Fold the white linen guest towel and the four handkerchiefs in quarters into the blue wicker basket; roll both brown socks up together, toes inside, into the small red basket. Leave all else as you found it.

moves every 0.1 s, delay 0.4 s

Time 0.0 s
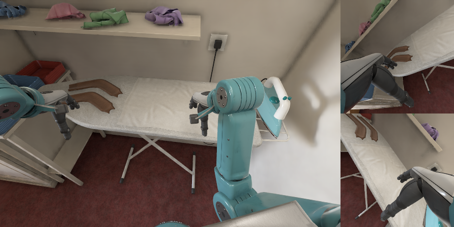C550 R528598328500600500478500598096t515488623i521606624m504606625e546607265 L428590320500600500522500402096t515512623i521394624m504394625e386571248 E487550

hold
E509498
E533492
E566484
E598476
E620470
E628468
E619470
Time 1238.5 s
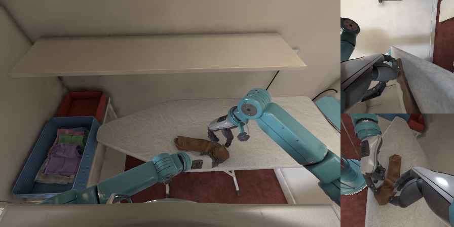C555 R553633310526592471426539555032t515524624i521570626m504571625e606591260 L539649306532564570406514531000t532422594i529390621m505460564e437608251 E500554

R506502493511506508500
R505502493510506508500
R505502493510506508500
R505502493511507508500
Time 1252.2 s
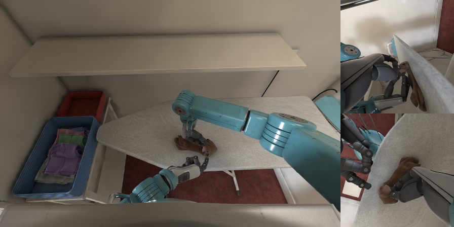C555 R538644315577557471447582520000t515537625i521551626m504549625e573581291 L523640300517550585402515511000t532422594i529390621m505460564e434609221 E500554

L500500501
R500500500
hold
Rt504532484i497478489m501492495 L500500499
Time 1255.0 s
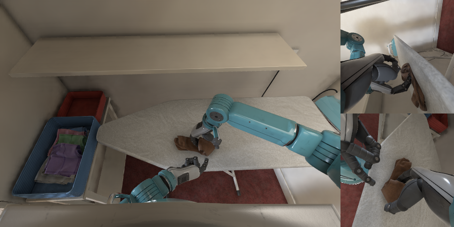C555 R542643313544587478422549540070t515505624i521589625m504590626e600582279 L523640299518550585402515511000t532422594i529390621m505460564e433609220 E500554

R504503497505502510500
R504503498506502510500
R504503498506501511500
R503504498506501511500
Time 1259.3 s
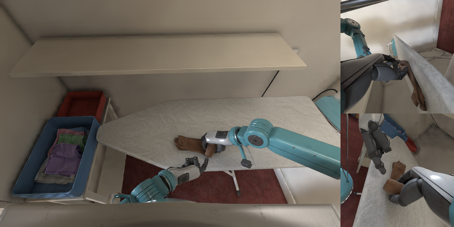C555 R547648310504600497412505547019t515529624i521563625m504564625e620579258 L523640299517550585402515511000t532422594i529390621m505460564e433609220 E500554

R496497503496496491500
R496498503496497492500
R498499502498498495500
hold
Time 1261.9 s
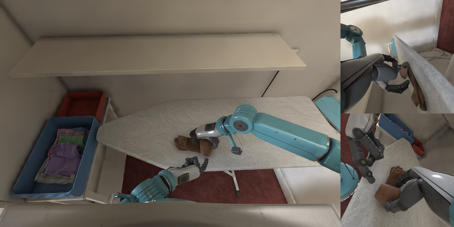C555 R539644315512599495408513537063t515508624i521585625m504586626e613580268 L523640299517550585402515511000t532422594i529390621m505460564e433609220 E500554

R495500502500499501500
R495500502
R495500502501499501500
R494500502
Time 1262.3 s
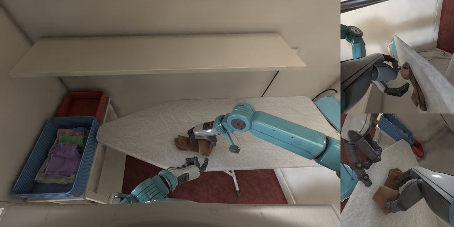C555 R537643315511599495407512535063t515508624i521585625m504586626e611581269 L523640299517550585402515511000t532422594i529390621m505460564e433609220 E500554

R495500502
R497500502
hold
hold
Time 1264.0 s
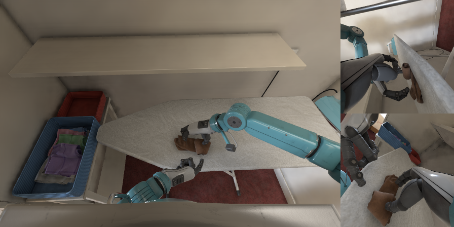C555 R529643318500600500404500528063t515508624i521585625m504586626e609582270 L518640298515550585402515509000t532422594i529390621m505460564e431608217 E500554

R494500502500498502500 L498500498500498500500
R493499502 L499500498500498500500
R493499502501498501500 L499500499
R494499502501498502500 L498500499500498500500
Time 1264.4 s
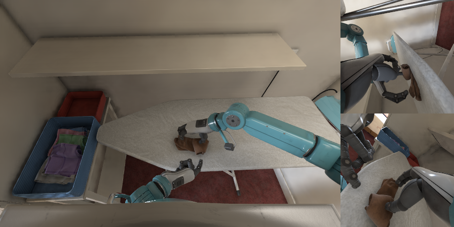C555 R526642319495600501403495525063t515508624i521585625m504586626e608583271 L517640297512550586401515505000t532422594i529390621m505460564e433607212 E500554

R494500502500498502500 L498500499500498500500
R495500501
R497500501500499501500 L499500500500499500500
hold
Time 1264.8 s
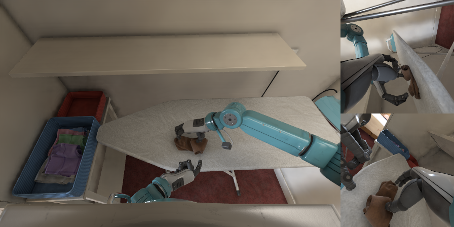C555 R523642319492600502403492522063t515508624i521585625m504586626e606584272 L516640296509550586401515502000t532422594i529390621m505460564e435607209 E500554

hold
hold
hold
hold
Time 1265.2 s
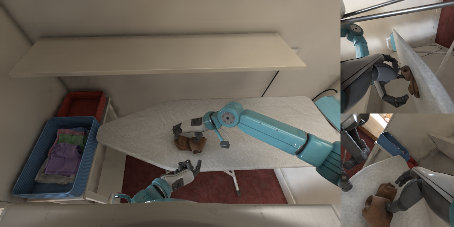C555 R521642320490599502402490520063t515508624i521585625m504586626e604584273 L516640296508550586401515500000t532422594i529390621m505460564e436606207 E500554

hold
Le493502507
Le488503513
L500500500e486503516
Le486503517
Le486502519
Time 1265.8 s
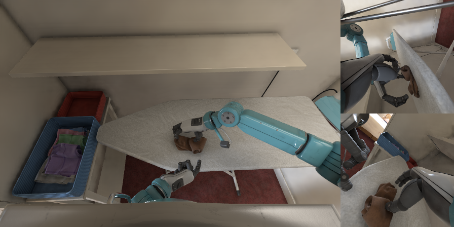C555 R521642320490599502403489520063t515508624i521585625m504586626e604584273 L515640296507550586401515500000t532422594i529390621m505460564e436606207 E500554

Le485501522
Rt500498500i500502500m500502499 L500500500e485501524
R498497500500500498500t500493500i500508500m500507499 L502500500e492501516
R496493500500499496500t500487500i500513500m500513500 L505500499e500501506
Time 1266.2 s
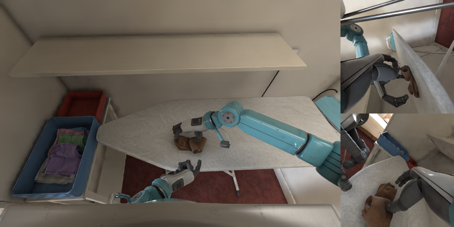C555 R521642320490599502403489520063t515508624i521585625m504586626e605584273 L515640295507550586401515499000t532422594i529390621m505460564e431607213 E500554

R497493501500499495500t500489500 L506500498
R499495501499500495500 L507500498
R501496499499499496500 L508500498
R504498498499498497500 L508500498
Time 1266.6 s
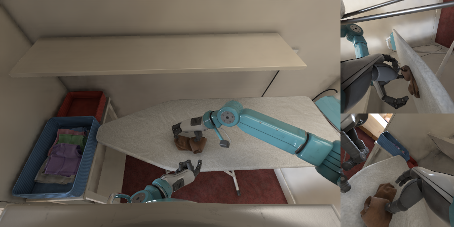C555 R521641320491600502402491520067t515506624i521588625m504588625e604584273 L516640295507550586401515499000t532422594i529390621m505460564e425608221 E500554

R509499497500498498500 L509500498
R511500496500499498500 L510500498
R513500495499499498500 L509500498
R513500496499498498500 L508500498
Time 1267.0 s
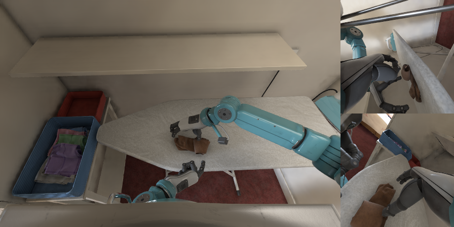C555 R520639320498600501402497518089t515495624i521598625m504599626e603583276 L519640295507550586401515499000t532422594i529390621m505460564e428608221 E500554

R512501497 L507500498
R511502497500499501500 L506500499
R510505497501499502500 L505500499
R510507497501500502500 L504500499e501501505
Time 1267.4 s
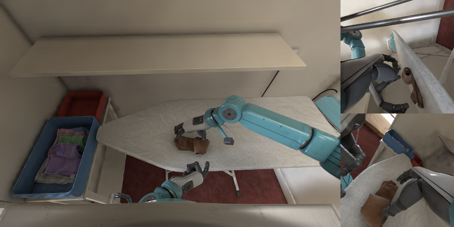C555 R526638318501600500401501516089t515495624i521598625m504599626e606581275 L523640294507550586401515499000t532422594i529390621m505460564e431609221 E500554

R510509497500500502500 L503500499
R510509498500499502500 L502500500
R506506499
hold
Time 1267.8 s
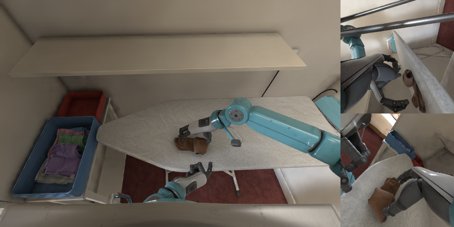C555 R530640317500600501401500514089t515495624i521598625m504599626e609580272 L526640293507550586401515499000t532422594i529390621m505460564e434609221 E500554

hold
hold
hold
hold
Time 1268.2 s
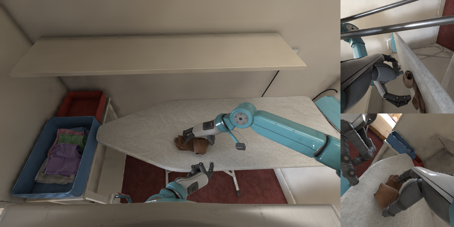C555 R533643316498600501401497513089t515495624i521598625m504599626e611580270 L526640293507550586401515499000t532422594i529390621m505460564e434609222 E500554

R499500500
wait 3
R502503500500499501500t500505500i500496500m500496500
R504505499500499503500
R505506498500499503500m500496500
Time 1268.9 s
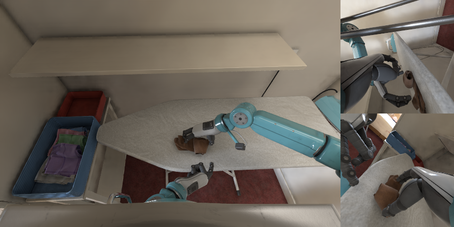C555 R533643316498600501401498513089t515495624i521598625m504599626e611580270 L526640293507550586401515500000t532422594i529390621m505460564e434609222 E500554

R505506498500498502500t500506501i500495501
R504507498500498502500t500501500i500499500
R504506499500499502500
hold
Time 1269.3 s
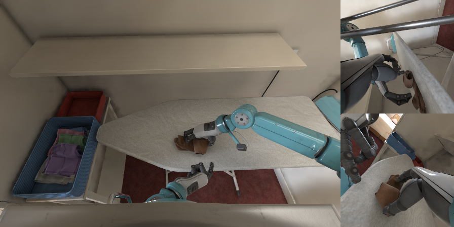C555 R534644316495600501401495512081t515499624i521594625m504596626e612581269 L526640293507550586401515500000t532422594i529390621m505460564e434609222 E500554

R501501500500500501500t500498500i500501500
Rt500499500
hold
Rt500502500i500497500m500498500
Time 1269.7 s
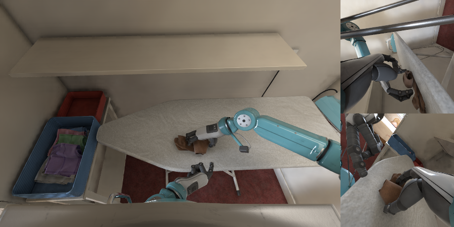C555 R536647315492600501401492510077t515501625i521593626m504594626e613581267 L526640293507550586401515500000t532422594i529390621m505460564e434609222 E500554

R501502499t500508500i500492500m500492500
R502504498500499501500t500511500i500489500m500488500
R502505498t500511500i500489500m500488500
R502504499t500510500i500489500m500488500
R502502500t500510500i500490500m500489500
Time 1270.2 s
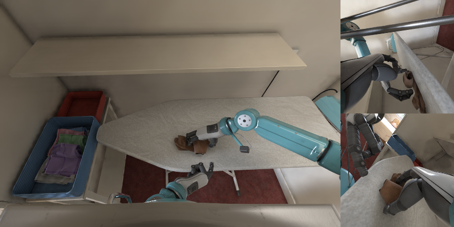C555 R536647315492600501401492510079t515500625i521593625m504594626e613581267 L526640293507550586401515500000t532422594i529390621m505460564e434609222 E500554

R502501500t500509500i500495500m500494500
R503500500t500503499i500496499m500498499
R503500500t501515497i500488498m500493498
R503500500t502525493i500481495m500489497
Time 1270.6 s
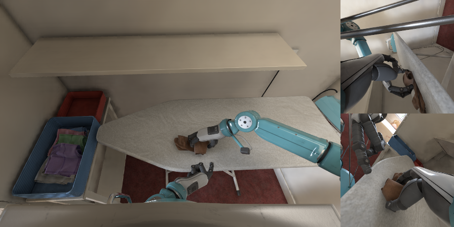C555 R537649314491600501401491509053t515512625i521580626m504581626e613582266 L526640293507550586401515500000t532422594i529390621m505460564e434609222 E500554

R503500500i500483496
R502500500500500501500t501511497i500491498m500493499
R502500499t500499501i500498501m500497501
R502501499500500501500t499496502i500499501
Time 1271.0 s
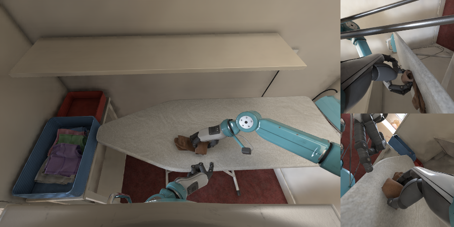C555 R538649314491600501401491509037t516521624i521572625m504573625e613582266 L526640293507550586401515500000t532422594i529390621m505460564e434609222 E500554

R502500500500500502500t499496502i500500501
R502500500t499497502m500498501
R502501500500500501500t499498501i500500501
Rt500498501
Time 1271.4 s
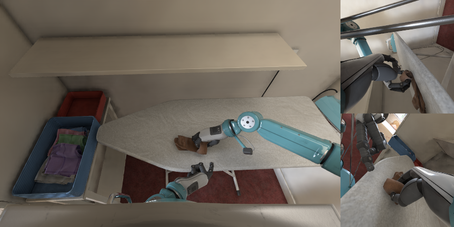C555 R539649314490599501401490509011t517536621i521560623m504564623e614581265 L526640293507550586401515500000t532422594i529390621m505460564e434609222 E500554

Rm500498500
Ri500499500
hold
hold
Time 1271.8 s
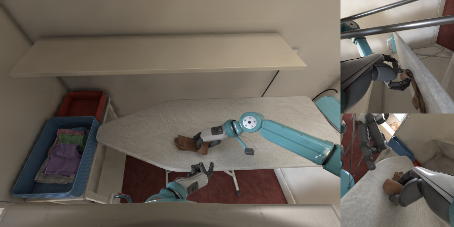C555 R540649314488599501401488509017t516530623i521561624m504563625e614581264 L526640293507550586401515500000t532422594i529390621m505460564e434609222 E500554

R501498500500500498500 L501500500
R502497500500500495500t499500500 L502500500e499501507
R504497499500500494500 L503500499500501501500e498501510
R504497499500500495500 L504501500e499500509
R504496500500500495500 L505500500e501500506
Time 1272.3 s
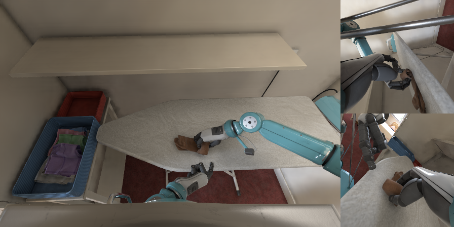C555 R540649314488599501401488510018t516528624i521561625m504561625e614582264 L526640293507550586401515500000t532422594i529390621m505460564e434609222 E500554

R505497499500500494500 L505500500500501500500
R506498499499501493500e502493506 L505500500
R506498499499501493500 L506500500500502500500
R507498499499500493500 L508500500500503500500
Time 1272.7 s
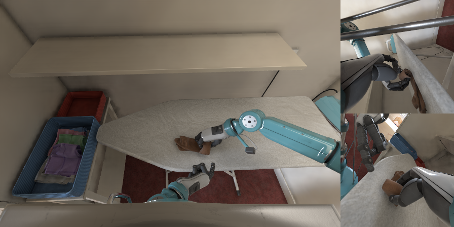C555 R542648314496600501401496510018t515528624i521561625m504561625e615580265 L528640293508550586401514500000t532422594i529390621m505460564e434610225 E500554

R508498499499500493500 L509500500500503500500
R509498499499501493500 L509500500
R509498499499501493500 L510500500500502500500
R509498499499500493500 L509500500500503500500
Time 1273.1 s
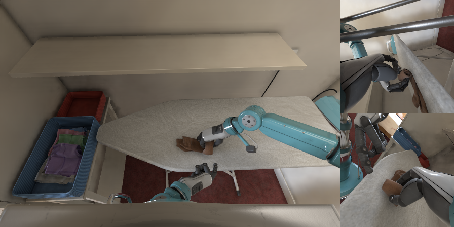C555 R544647314505600500401505511018t515528624i521561625m504561625e616577267 L530640293509550586401514502000t532422594i529390621m505460564e435610227 E500554

R508499499499500493500 L508500500500503500500
R508500499499501493500 L508500500
R507500499499501494500 L508499501500502500500
R508500499500500495500 L507500501
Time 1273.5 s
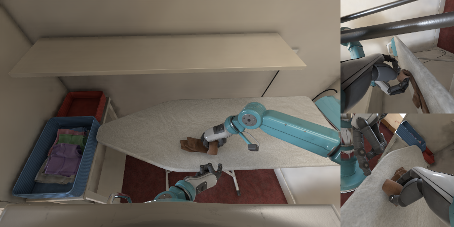C555 R549646313516599498402517511018t515528624i521561625m504561625e616576268 L535640293512550586401514506000t532422594i529390621m505460564e437610229 E500554

R507500500500500495500 L506501501500502500500
R507500499499500494500 L506500500500502499500
R507500499499501495500 L506499500500502500500
R507500500499501495500 L506500501500502500500
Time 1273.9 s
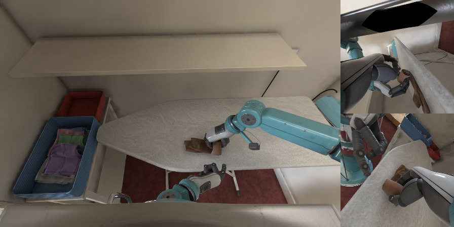C555 R553646313526597497404526512018t515528624i521561625m504561625e616575270 L538640293515550585401514509000t532422594i529390621m505460564e439611232 E500554

R507500500499500495500 L506500501500502500500
R506501499499500495500 L506500501499502500500
R506501499500500495500 L505500501
R504500499500500496500 L503500500500501500500
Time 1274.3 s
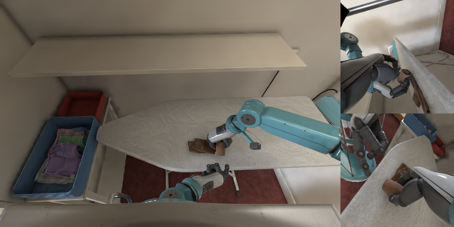C555 R556646312533594496407533512018t515528624i521561625m504561625e616574270 L541640293518550585402514512000t532422594i529390621m505460564e441611234 E500554

hold
hold
hold
R499500501500500504500t500499500i500502500m500502500
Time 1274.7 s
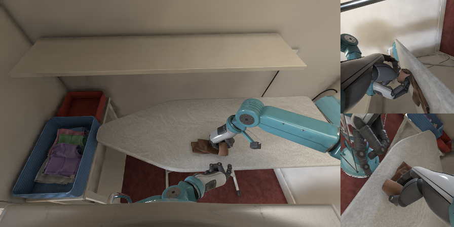C555 R559646312540592495409540512018t515528624i521561625m504561625e616574271 L543640294520550584402515514000t532422594i529390621m505460564e442611236 E500554

R498500501501500507500t500491500i500511501m500511501
R498501501501500507500t500483501i500521501m500515501
R498500501501501507500t500482500i500522500m500519500
R498500501500501507500m500515499
